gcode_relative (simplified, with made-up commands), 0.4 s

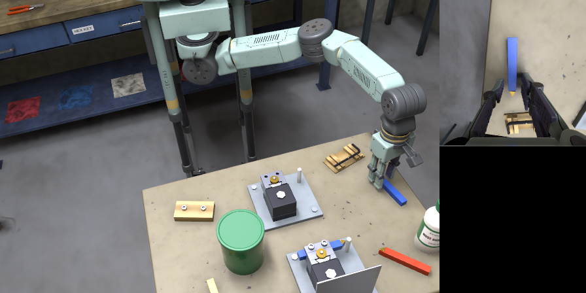R 685 424 32, 0 0 -100, 34 -94 0, 34. Base. Camera 1336 40 903, -69 -2 -72, 9 99 -11

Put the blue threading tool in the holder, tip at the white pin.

G91 G1 X0.2 Y0.0 Z-8.4
